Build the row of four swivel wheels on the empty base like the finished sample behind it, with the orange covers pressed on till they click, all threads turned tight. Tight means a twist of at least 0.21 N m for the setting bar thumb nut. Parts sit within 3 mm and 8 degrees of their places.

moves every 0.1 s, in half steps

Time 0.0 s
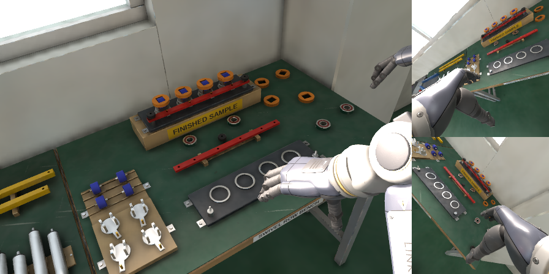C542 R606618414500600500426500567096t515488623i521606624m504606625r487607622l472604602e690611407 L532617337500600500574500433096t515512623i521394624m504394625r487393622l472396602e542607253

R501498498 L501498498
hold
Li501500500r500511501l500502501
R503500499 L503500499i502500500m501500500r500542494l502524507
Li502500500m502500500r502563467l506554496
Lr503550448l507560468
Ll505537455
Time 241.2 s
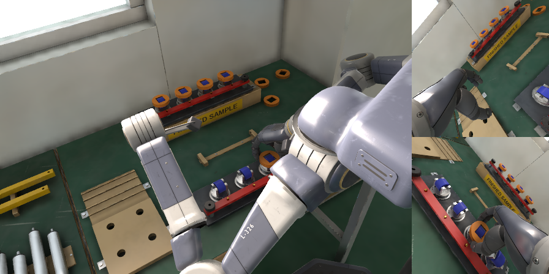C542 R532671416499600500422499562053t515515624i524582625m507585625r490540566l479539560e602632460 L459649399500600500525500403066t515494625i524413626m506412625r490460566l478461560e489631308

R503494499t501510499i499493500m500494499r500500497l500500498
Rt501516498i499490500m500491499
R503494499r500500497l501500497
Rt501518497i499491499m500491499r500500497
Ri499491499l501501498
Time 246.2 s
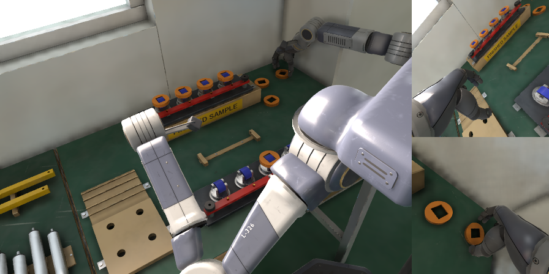C542 R566681548500600500451500587068t515506625i524589625m507589626r490540566l478539559e637624472 L459649399500600500525500403066t515494625i524413626m506412625r490460566l478461560e489631308

R501524498
R501512498
hold
Rm500499500
hold
Rt500503500i500496500m500496500
Rt500510500i500488500m500488500
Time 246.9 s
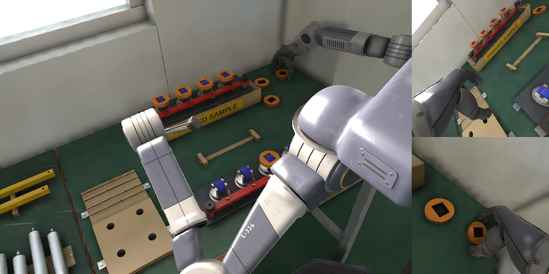C542 R566683548500600500451500587067t515506625i524588625m507588625r490540566l478539559e637626471 L459649399500600500525500403066t515494625i524413626m506412625r490460566l478461560e489631308

R503498497t500510500
Rt500500499i499500500m500499500
Rt500508499i499498500m499499499r500500499l501500499
Rt501516498i499494499m499495498r500500497l501501497
R501498498t501520498i499490499m500491498
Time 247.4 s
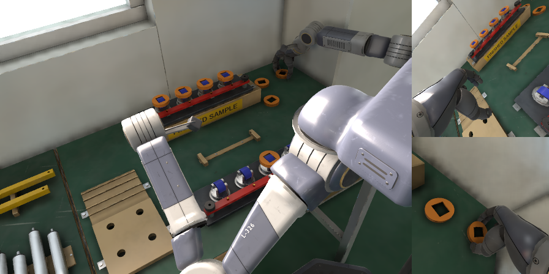C542 R566683548500600500451500587053t515513624i524581626m506581625r490540564l479539558e637626471 L459649399500600500525500403066t515494625i524413626m506412625r490460566l478461560e489631308

R501496498t501517498r500500497l501500497e499492504
R501488498t501520497i499488498m500488498r500500497l500500498
R501466496500494500500l500500498
R499446485500488500500i499488499m500489498r500500497l500500498
R495432451500480500500t501521497i499490499l500501498
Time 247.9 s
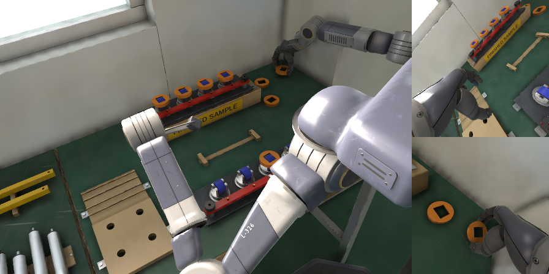C542 R566677546500600501447500585051t515513624i524579625m506579625r490540560l479540554e639623472 L459649399500600500525500403066t515494625i524413626m506412625r490460566l478461560e489631308

R491434413500472500500r500501497l500501498e555490495
R489454384500468500500e560500489
R486478368500468500500e553512484
R484490363497468501500r499501499l500501499e543518482
R482492362497468501500e532518482
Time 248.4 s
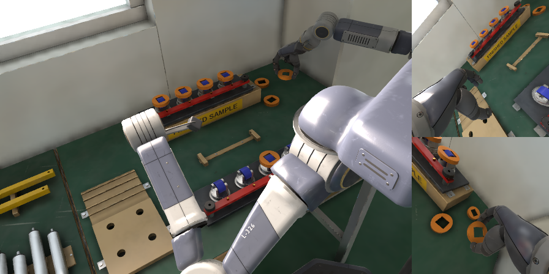C542 R562666516500600501426499567051t515513624i524579625m506579625r490541557l478541552e655624469 L459649399500600500525500403066t515494625i524413626m506412625r490460566l478461560e489631308

R484492363498468499500e525514486
R484492363498468499500r500501499e517512489
R483490361498466499500e509510493
R483490361498466499500e500508496
R482492362498468499500e491506501
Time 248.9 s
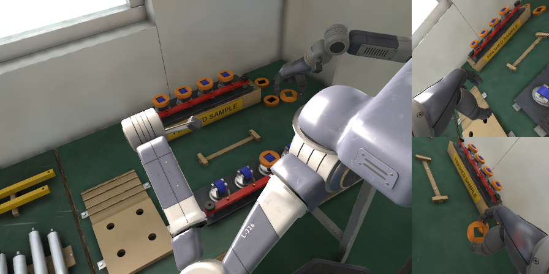C542 R558664479500600501409499541051t515513624i524579625m506579625r490542556l478542551e659627466 L459649399500600500525500403066t515494625i524413626m506412625r490460566l478461560e489631308

R482490362498468499500e478504507
R484490363498466499500e470504510
R483490365497468501500e462504511
R484490368497470501500e448502512
R485492377500470500500
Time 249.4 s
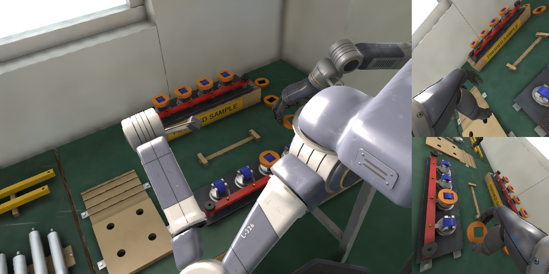C542 R553661442500600500401499512051t515513624i524579625m506579625r490542556l478542551e650628469 L459649399500600500525500403066t515494625i524413626m506412625r490460566l478461560e489631308

R490498404500476500500
R495506436498484499500
R498510467
R502512490
R503508499
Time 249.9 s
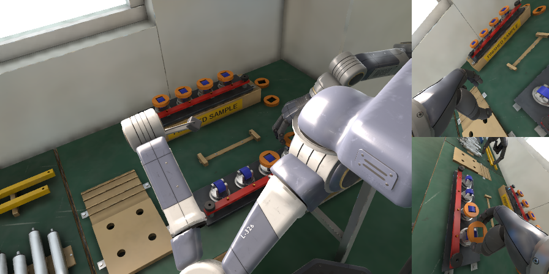C542 R551663427500600500400500499051t515513624i524579625m506579625r490542556l478542551e641630469 L459649399500600500525500403066t515494625i524413626m506412625r490460566l478461560e489631308

R502504501
hold
R503500499
hold
hold
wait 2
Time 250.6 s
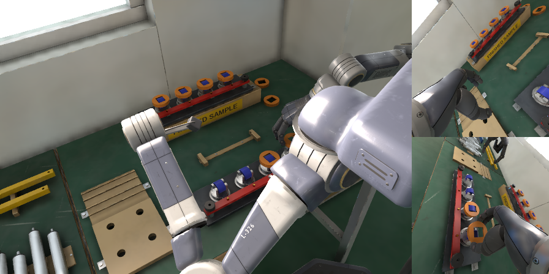C542 R551664427500600500400500500051t515513624i524579625m506579625r490542556l478542551e641631469 L459649399500600500525500403066t515494625i524413626m506412625r490460566l478461560e489631308

R502510501501500496500
R501520503503500493500
R502522501
R502522501
R503518499
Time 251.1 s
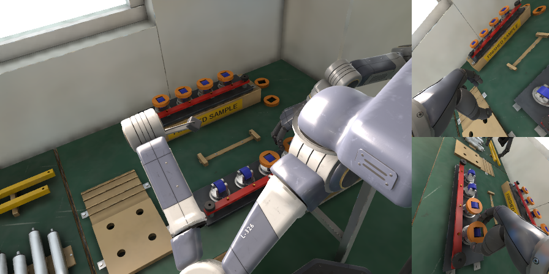C542 R551669427504600501400504500051t515513624i524579625m506579625r490542556l478542551e640632468 L459649399500600500525500403066t515494625i524413626m506412625r490460566l478461560e489631308

R503512499
R503508499
hold
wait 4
R504500501
Re501492503
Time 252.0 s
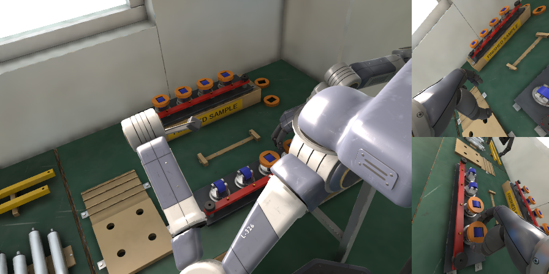C542 R551670427503600501400503500051t515513624i524579625m506579625r490542556l478542551e641633468 L459649399500600500525500403066t515494625i524413626m506412625r490460566l478461560e489631308

hold
hold
hold
R504498500500498500500t500511499i499495500m500495500
Rt500499500i500499500m500499500
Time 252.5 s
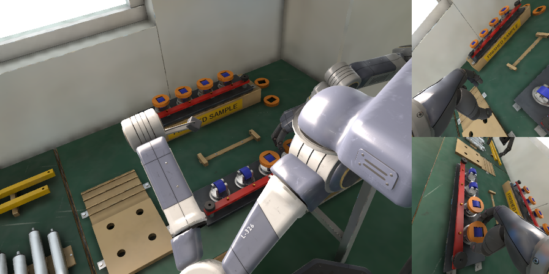C542 R551670427504600501400504499052t515513624i524580626m506580625r490542556l478542551e641632468 L459649399500600500525500403066t515494625i524413626m506412625r490460566l478461560e489631308

Rt500498500i500501500m500501500
R503498499t500497500i500502500m500502500
R503486499t500497500i500504500m500504500
R503474499t500505500i500499500m500499500r500498510l501497508
R504480500499500504500t500511500i499500500m500499500
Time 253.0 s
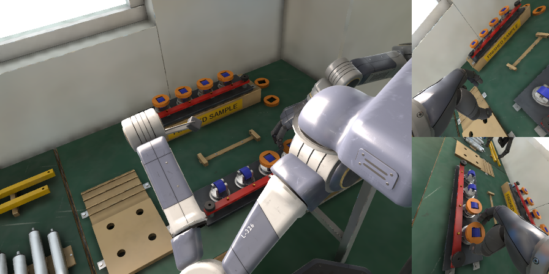C542 R551667427503600501400503499055t515512625i524582626m506582625r490540562l479539556e640631469 L459649399500600500525500403066t515494625i524413626m506412625r490460566l478461560e489631308

R504492501499500508500t500508500i499496500m500496500r500499507
Rt500501500i500497500m500497500r500500502
Rt500503500i500495500m500495500
R503500499i500495500m500495500
Ri500495500m500495500
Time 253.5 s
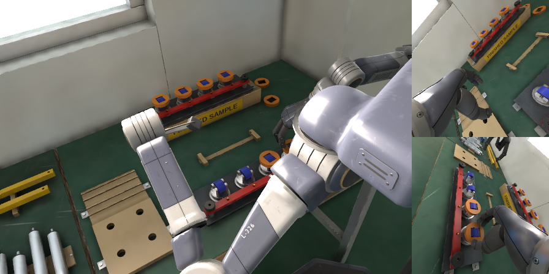C542 R551667427500600501400500499042t515520625i523577626m506577625r490540566l479539559e643631468 L459649399500600500525500403066t515494625i524413626m506412625r490460566l478461560e489631308

Ri500499500m500499500
R503500499t500510498i500495499m500495499r500501499l500501499
R503506499t500501500i500498500m500498500r500500501l500501500
R503514499t500506499i500496499m500496499r500500499
R503518499t500495500i501500500m500500501r500500501l500500501
R504526500t500495501
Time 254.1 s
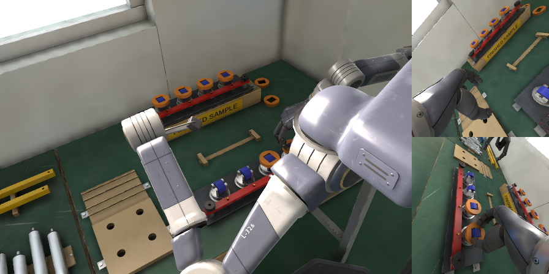C542 R551668427499600501400499499031t515525624i523571625m506571625r490540565l479539559e643632468 L459649399500600500525500403066t515494625i524413626m506412625r490460566l478461560e489631308

R504532500t500495501m500501501
R504538500t500495501i500502501m500502501
R506538502499500497500t500494501
R506536502t500489501i500508501m500508501
R506516500t500478501i500519501m500519501
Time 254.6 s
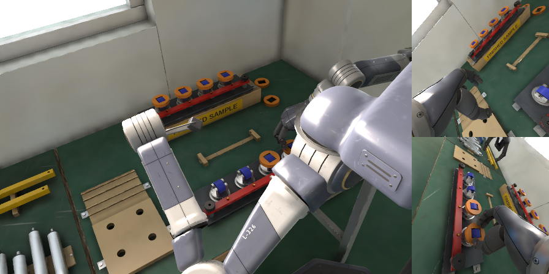C542 R550668427498600500400498499032t515524623i523571625m506571624r490540566l478539560e644633467 L459649398500600500525500403066t515494625i524413626m506412625r490460566l478461560e489631309

R506498500t501474501i500523501m501522501
R502494501502500494500t501472500i501523500m501520500
R501492498503500493500t500497500i500505499m500504500
Rt500507500i500495500m500496500
Ri500493500m500493500
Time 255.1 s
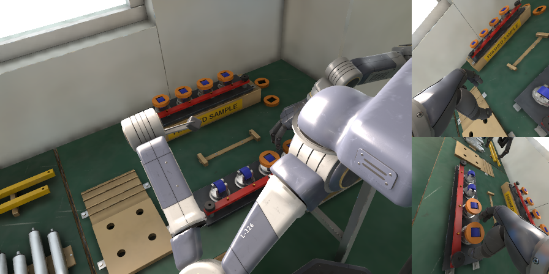C542 R551667427504600501400504499074t515502624i524591625m507591625r490540566l478539560e640631469 L459649399500600500525500403066t515494625i524413626m506412625r490460566l478461560e489631308

Rt500505500
R502500501i500498500
R502508501
R503516499t500505500i500495500m500496500e503502499
R503516499t500510500i500495500m500490500
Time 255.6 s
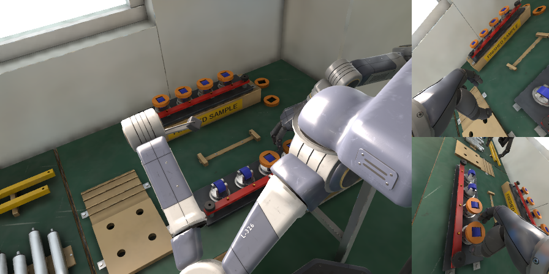C542 R551669427503600501400503499062t515508624i524585625m507586625r490540566l478539560e641632468 L459649399500600500525500403066t515494625i524413626m506412625r490460566l478461560e489631308

R503512499t500505500i500495500m500495500
Rt500504500i500495500m499500500
Rt500504500i500498500m500498500
Rt501512499i499495500m500493499r500500497l501500498
Rt501519497i499491499m500489498
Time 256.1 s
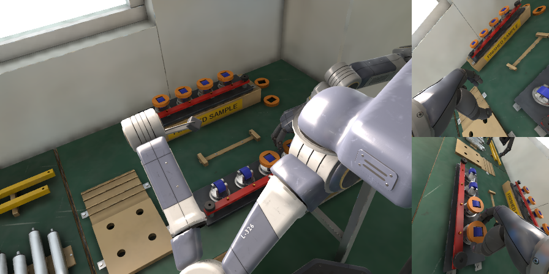C542 R551670427503600501400503499052t515514624i524582625m506581625r490540565l479539559e641632468 L459649399500600500525500403066t515494625i524413626m506412625r490460566l478461560e489631308

R503498499t501520497i499490499r500500497l501500497
R503496499t501520497i499489499m500488498r500500497
Rr500500497l500500498
R503496499i499489499r500500497l500500498
Rr500500497l500500498
